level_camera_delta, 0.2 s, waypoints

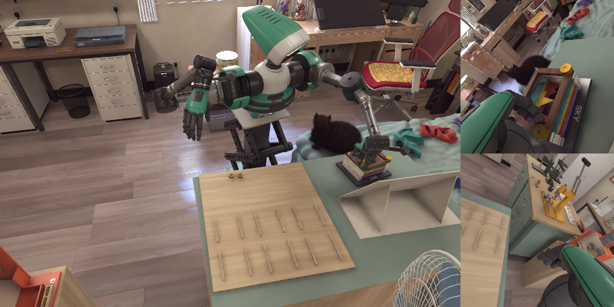R -100 616 842, 0 100 0, -27 0 -96, 96, tips 15 -12 123, 21 106 124, 4 106 125, -13 107 122, -28 104 102. L 559 825 866, 1 100 0, -31 0 -95, 29, tips 14 -25 125, 24 -69 126, 6 -69 125, -10 -40 66, -21 -39 60. Base. Camera 925, 0 66 75, 100 0 0

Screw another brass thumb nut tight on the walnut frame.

R500500500t500500500m500500500 L500500500500500500488t501492500i500508500m500507500l499500500
